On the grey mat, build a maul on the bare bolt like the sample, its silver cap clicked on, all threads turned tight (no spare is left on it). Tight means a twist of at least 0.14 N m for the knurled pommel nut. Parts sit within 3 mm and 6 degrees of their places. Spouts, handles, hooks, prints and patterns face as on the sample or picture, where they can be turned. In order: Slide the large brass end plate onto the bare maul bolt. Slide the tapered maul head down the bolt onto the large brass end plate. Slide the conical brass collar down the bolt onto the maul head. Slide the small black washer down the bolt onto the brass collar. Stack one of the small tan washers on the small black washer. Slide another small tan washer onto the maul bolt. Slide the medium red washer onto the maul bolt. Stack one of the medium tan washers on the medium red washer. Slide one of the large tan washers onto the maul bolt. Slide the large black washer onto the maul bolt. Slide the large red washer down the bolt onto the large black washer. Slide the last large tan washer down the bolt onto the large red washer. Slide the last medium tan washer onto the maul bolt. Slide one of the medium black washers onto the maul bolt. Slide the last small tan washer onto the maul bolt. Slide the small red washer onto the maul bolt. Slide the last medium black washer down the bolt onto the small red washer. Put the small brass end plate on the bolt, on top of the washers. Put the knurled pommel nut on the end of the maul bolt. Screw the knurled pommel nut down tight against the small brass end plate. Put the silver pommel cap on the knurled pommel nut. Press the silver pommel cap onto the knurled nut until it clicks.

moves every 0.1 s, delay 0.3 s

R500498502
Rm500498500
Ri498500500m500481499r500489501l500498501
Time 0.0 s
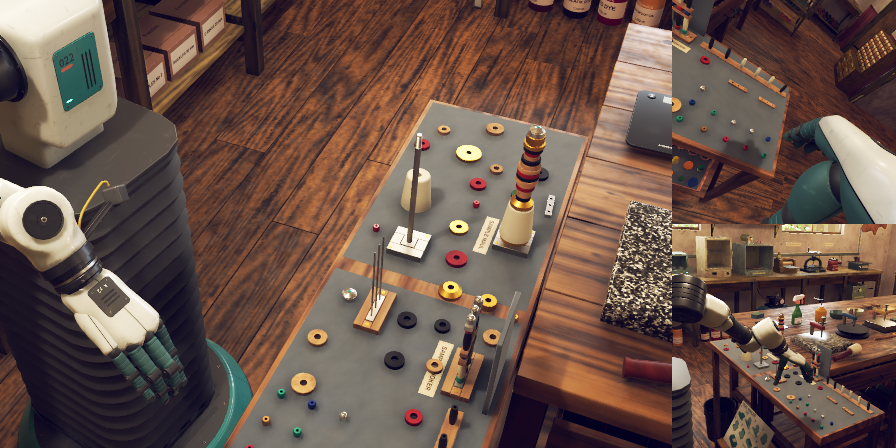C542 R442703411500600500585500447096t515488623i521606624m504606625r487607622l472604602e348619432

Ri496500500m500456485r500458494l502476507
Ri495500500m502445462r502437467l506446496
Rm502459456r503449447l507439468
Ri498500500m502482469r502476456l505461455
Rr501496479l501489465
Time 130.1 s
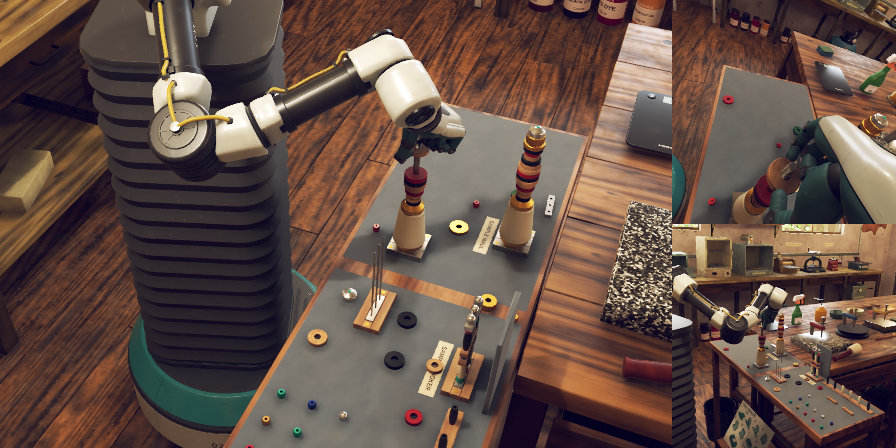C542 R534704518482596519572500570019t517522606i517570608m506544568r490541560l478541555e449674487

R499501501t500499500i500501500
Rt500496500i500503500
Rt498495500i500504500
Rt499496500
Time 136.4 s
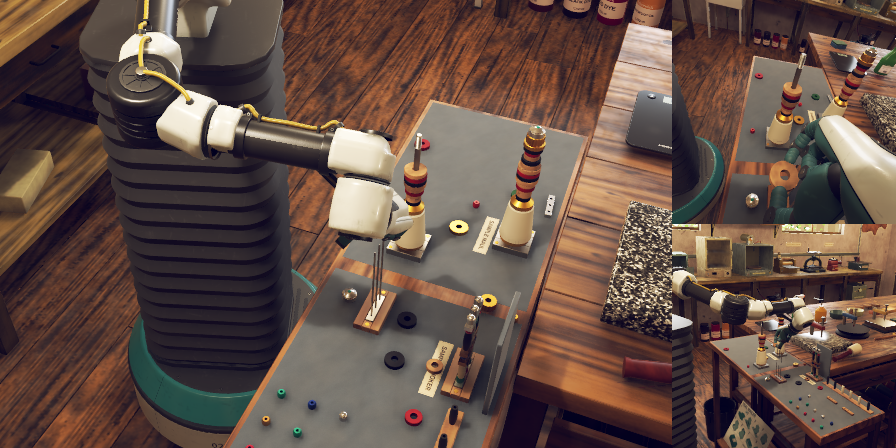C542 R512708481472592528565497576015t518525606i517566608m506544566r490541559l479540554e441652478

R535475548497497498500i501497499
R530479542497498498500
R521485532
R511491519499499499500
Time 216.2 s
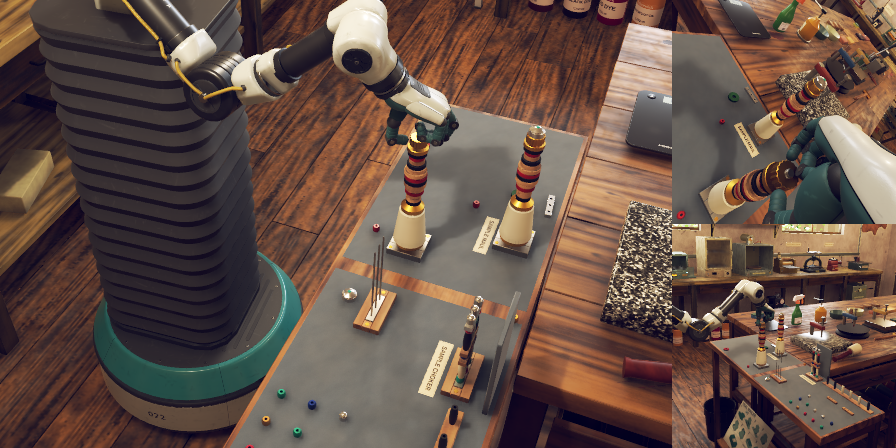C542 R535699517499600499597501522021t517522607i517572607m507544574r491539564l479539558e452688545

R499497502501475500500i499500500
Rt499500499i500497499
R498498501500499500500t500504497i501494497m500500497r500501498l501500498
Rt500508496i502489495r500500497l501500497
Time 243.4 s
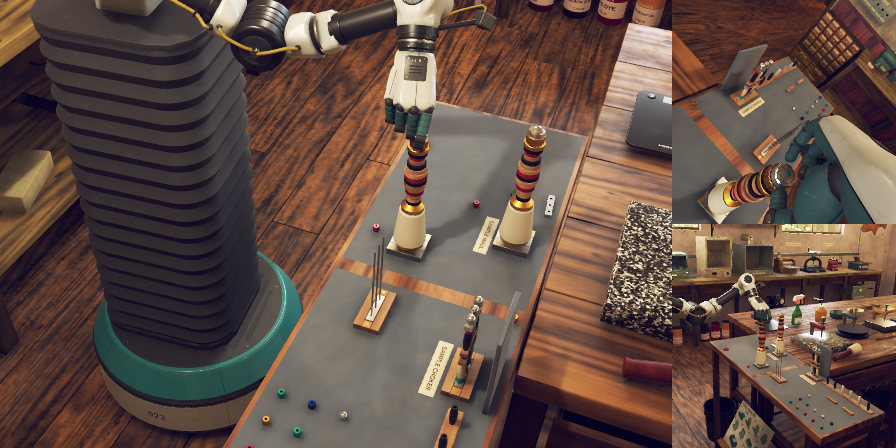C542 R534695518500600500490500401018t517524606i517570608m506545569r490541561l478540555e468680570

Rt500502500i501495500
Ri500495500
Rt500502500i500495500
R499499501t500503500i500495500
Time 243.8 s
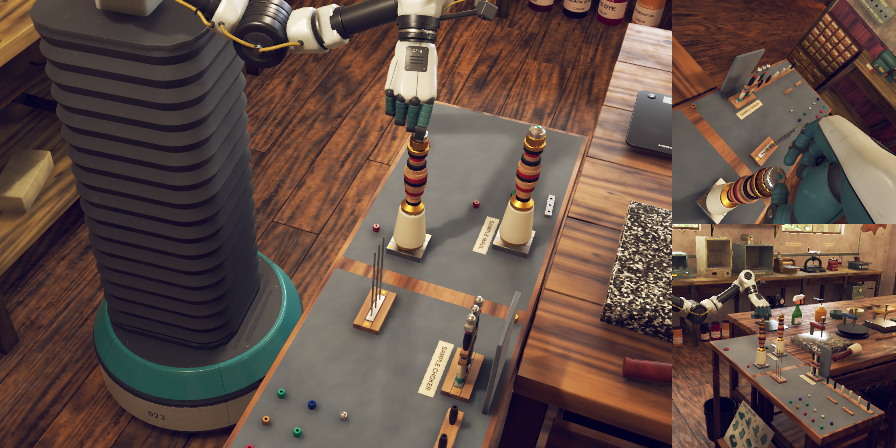C542 R534691518500600500490500401011t517529607i518565608m506544574r490540566l479539559e469678570

R499500501t500504500i501494500
Rt500504500i501494500
R499500501t500504500i501494500
R499501501i500495499
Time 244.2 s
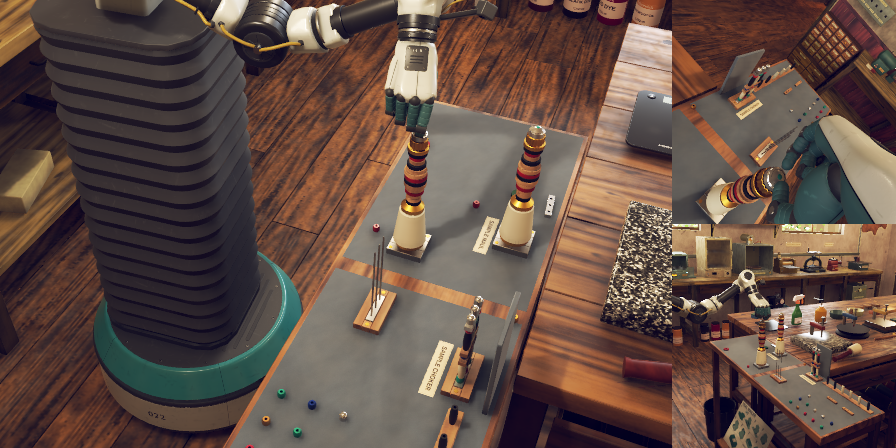C542 R534691518500600500490500401005t517531607i518559608m506544574r490540566l479539559e470678570

R499502502t500503499i500497499
R500504502t500503499
R500505502t500503500
R499508502t500504500
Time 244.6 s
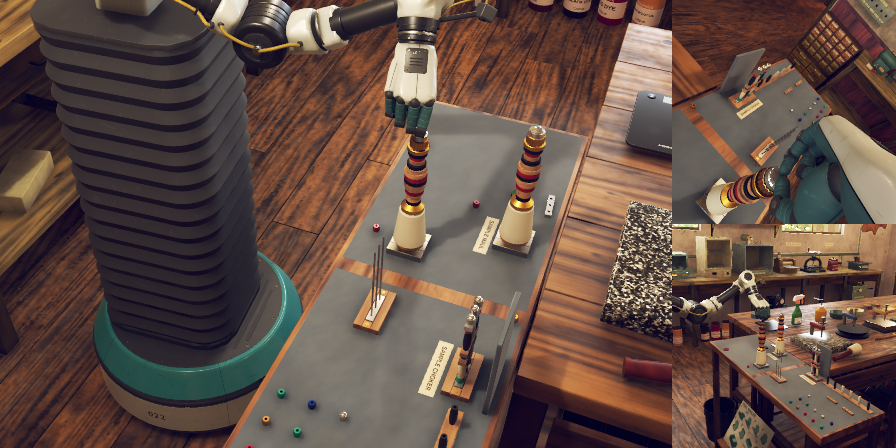C542 R534692518500600500490500401000t517536607i519552608m506544574r490540566l479539559e469678570

R499511502
R499514501t500504500
R499517501
R499519502
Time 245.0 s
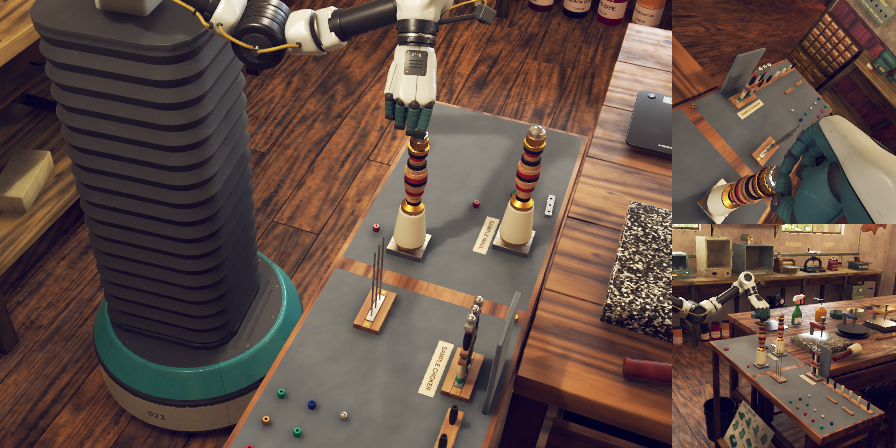C542 R534693518501600500490500401000t517538606i519552607m506544574r490540566l479539559e469679570

hold
Rt501501500i500498500
Rt502510495i502490495m500500497r500500498l500501498
Rt504519488i504483489r500500497l501500497
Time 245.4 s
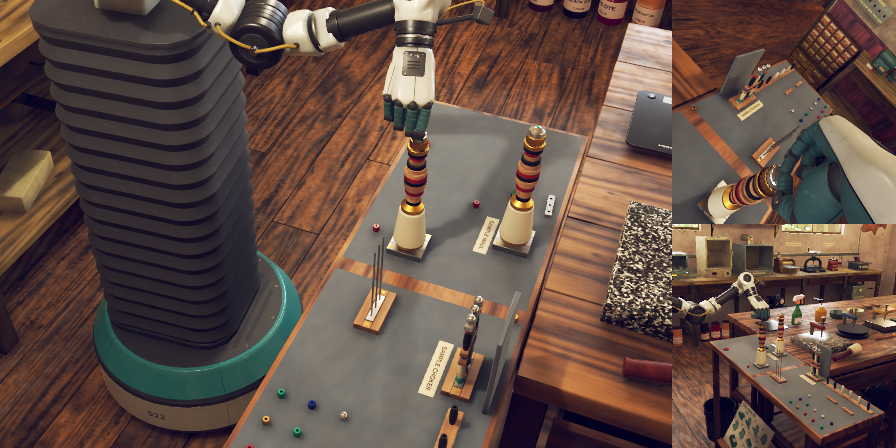C542 R534693518502600499489499401000t517540604i519552606m506544574r490540566l479539559e469679570

Rt504520488i504482489m500500497l501501497
R500514502t503518490i503484491m500500497r500500497l501501497
R500507502t503514493i503487494m500500497r500500497
R500499502t502512494i502489495
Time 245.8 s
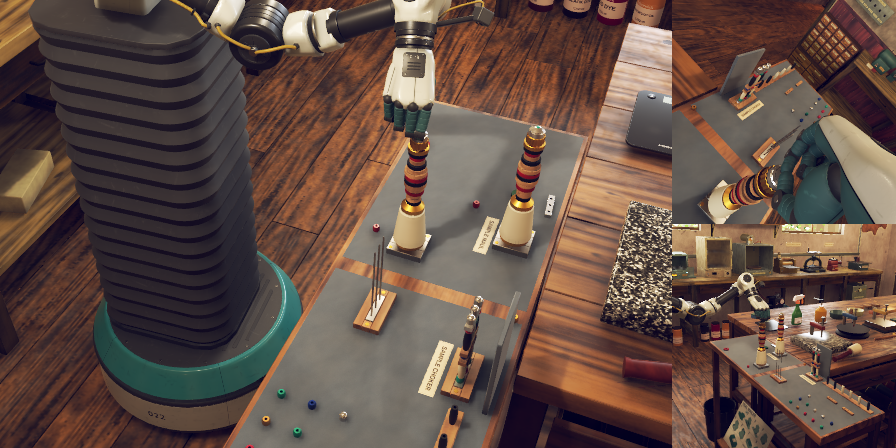C542 R534694518502600499489499401000t518541603i520552604m506544572r490540564l479539557e468679570

R501494502t501506498i501496498m500499500r499500500
R500491502500500501500t500494501i499509501m500499503r500500502l501499502
R499491502t499485502i497518502m500500505l500499504
R498493503t499484503i497518503m500500505r500500502
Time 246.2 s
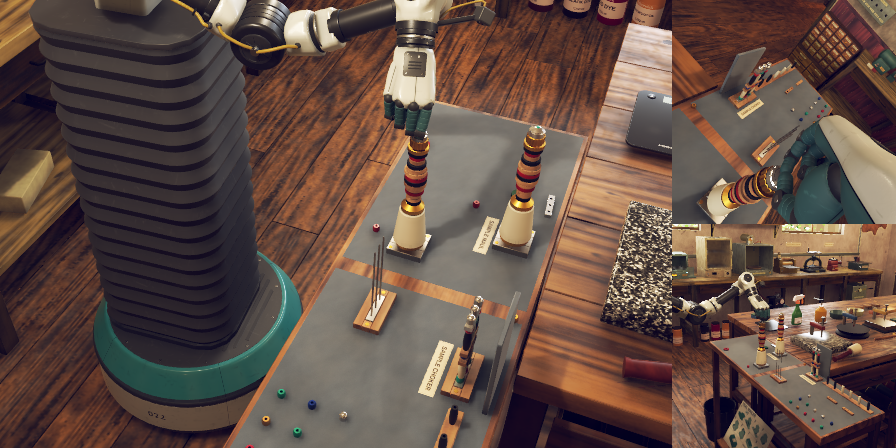C542 R534694518501600500490500401000t517540604i520551605m506544569r490540561l479540555e469679570

Rt500488502m500500502r500500502l500500503
Rm500500501r500500502
R499499501r500500502
R499500501
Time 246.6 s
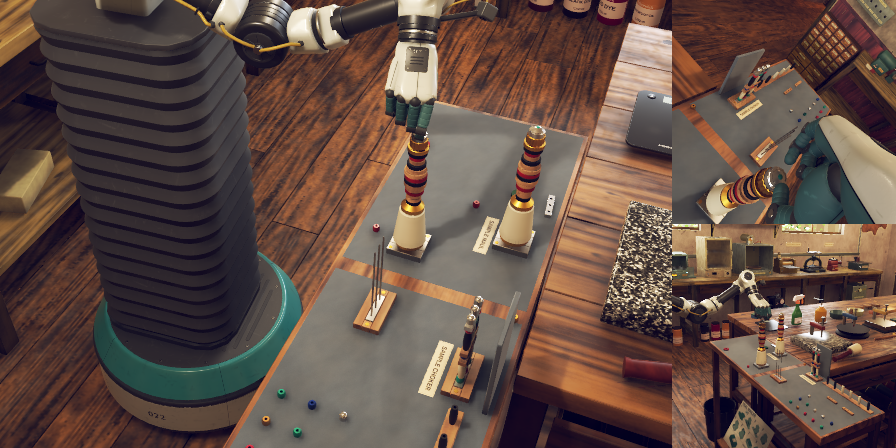C542 R534692518500600500490500401011t517529606i517566607m506543573r490540563l479539558e469678570

R499501501
hold
R499501501
R499502501
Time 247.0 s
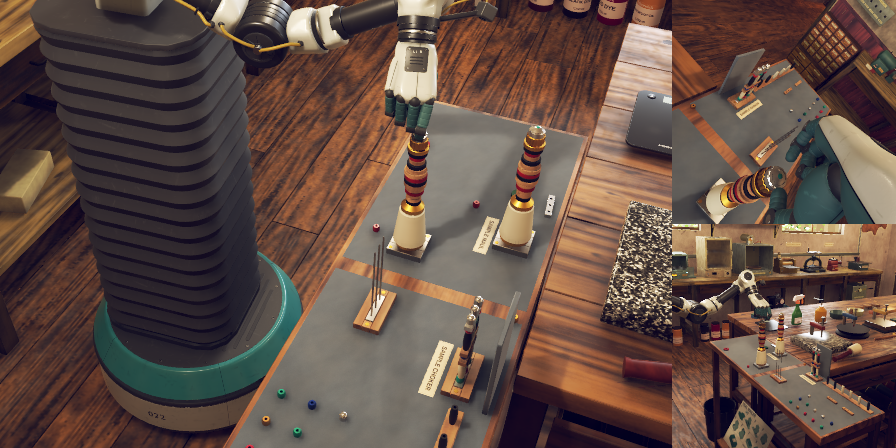C542 R534692518500600500490500401018t517524607i517570608m506543574r490540565l479539559e469678570

R499504501
R499505502
R499506502
R500505502t500505500i501495500
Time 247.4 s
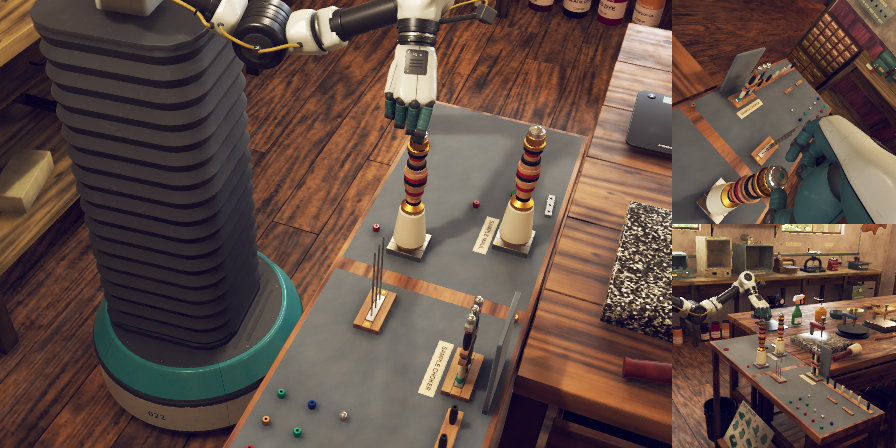C542 R534693518500600500490500401018t517524607i517570608m506543574r490540566l479539559e469678570

R500502501
R499500501i500495500
Ri500495500
Rt500498499i500498499
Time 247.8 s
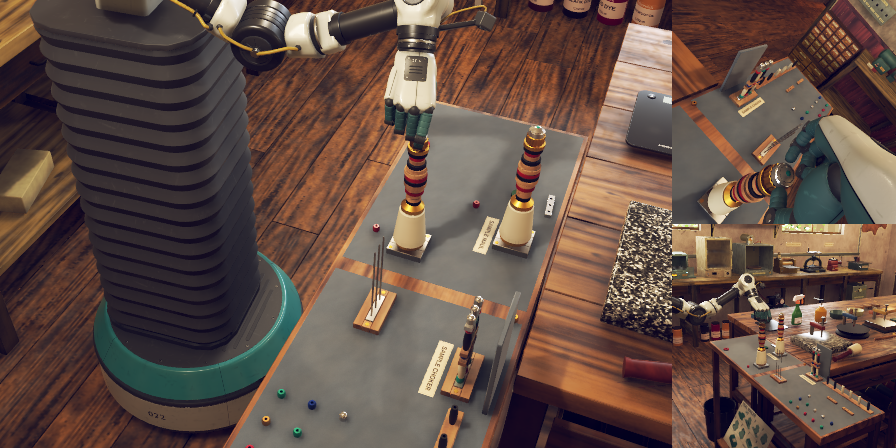C542 R534696518500600500490500401015t517526607i517568608m506543574r490540566l479539559e468680570

Rt500501498i501496498m500500498r500500499l500500499
Rt500505497i501494496m500500497r500500497l500500497
Rt500507498i501494497m500500497
Rt500508498i501493497m500500497r500500497
Ri501492497m500500497r500500497l501501498
R499497502m500500497l501501498
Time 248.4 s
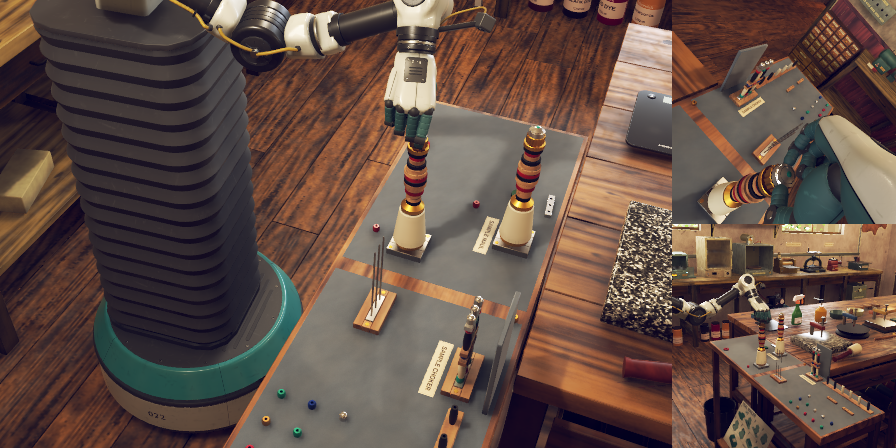C542 R534696518500600500490500401011t517527606i518564607m506543572r490540564l479539558e468680570

Rm500500497r500500497l501501498
R499496501m500500497l500500498
Rm500500497r500501497l500500498
hold
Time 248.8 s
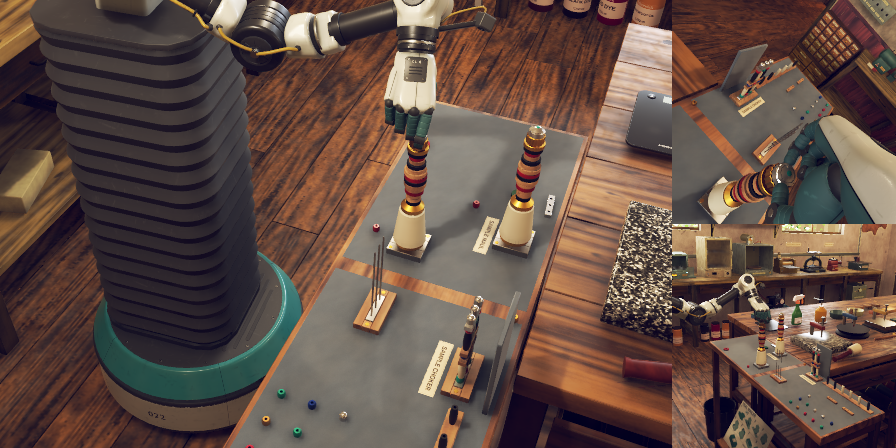C542 R534696518500600500490500401010t517529606i518564608m506543569r490540561l479540555e468680570

Rm500501498l500501498
R499497502
Rt500505497i501494497r500501499
Rt500502499i500498499m500499500r500501500l500500501
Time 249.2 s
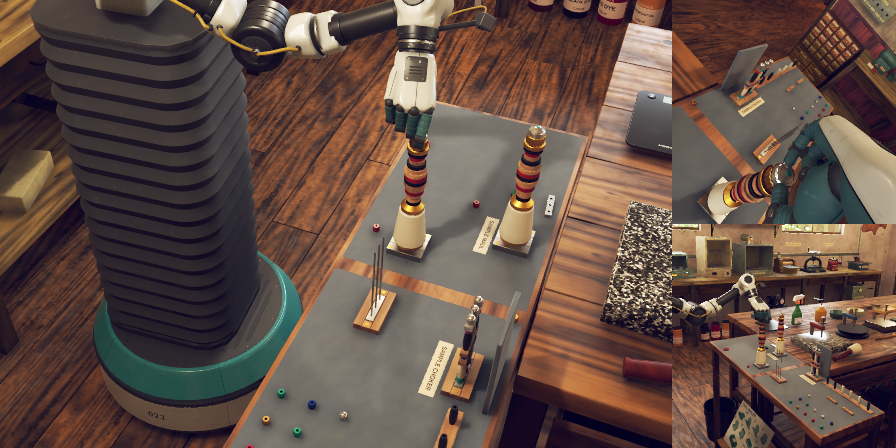C542 R534696518500600500490500401010t517528607i518564608m506543565r490541558l479540553e468680570

R499498501t500499500i500501500m500499501r500500501l500499501
R499499501t500496501i500503500r500499501
R499500501t499494500i499505500
Rt498487500i498513499m500500504r500499503l501499502
R500497502t499491500i499511500m500500506r500498503l501498503
R500488502m500500506r500500505l500499505
R499477502i500501500m500500505l500500504
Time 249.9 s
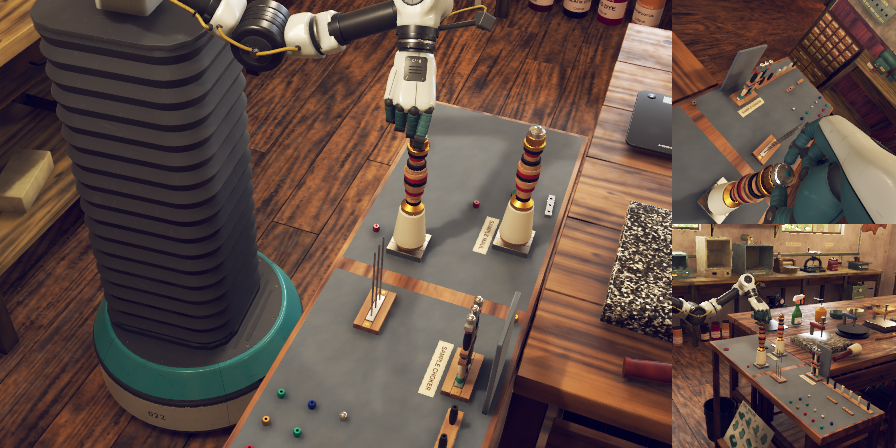C542 R534696518500600500490500401015t517525607i517567608m506543565r491541558l478540553e468680570

R499466501m500500504r500500503
R499461501l501500502
R499465501r499500502
R499474502l500500501
